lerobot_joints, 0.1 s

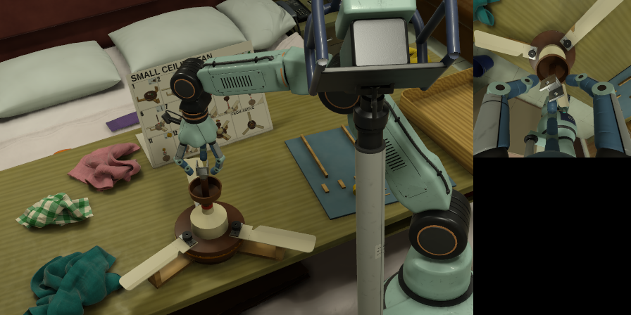R joints -45 25 74 -6 75 132, 395 378 283, 0 -1 -100, 6 -100 1, 50, tips 0 -33 147, 29 17 147, -28 16 146. Torso joints 266. Base. Camera -707 728 1290, 70 -28 -65, -42 -91 -6
{"j1.pos": -44.6, "j2.pos": 25.1, "j3.pos": 74.3, "j4.pos": -6.2, "j5.pos": 75.0, "j6.pos": 132.5, "grip.pos": 35, "thumb_x.pos": 0.0, "thumb_y.pos": -32.9, "thumb_z.pos": 146.7, "index_x.pos": 28.7, "index_y.pos": 16.7, "index_z.pos": 146.7, "middle_x.pos": -28.0, "middle_y.pos": 16.4, "middle_z.pos": 146.3, "t1.pos": 265.5, "forward.pos": 0.0, "left.pos": 0.0, "turn_left.pos": 0.0}

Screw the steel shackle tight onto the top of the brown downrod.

{"j1.pos": -44.6, "j2.pos": 25.0, "j3.pos": 74.4, "j4.pos": -6.2, "j5.pos": 75.0, "j6.pos": 133.0, "grip.pos": 35, "thumb_x.pos": 0.0, "thumb_y.pos": -33.3, "thumb_z.pos": 146.7, "index_x.pos": 28.6, "index_y.pos": 16.6, "index_z.pos": 146.8, "middle_x.pos": -27.5, "middle_y.pos": 15.9, "middle_z.pos": 146.4, "t1.pos": 265.5, "forward.pos": 0.1, "left.pos": 0.0, "turn_left.pos": 0.0}
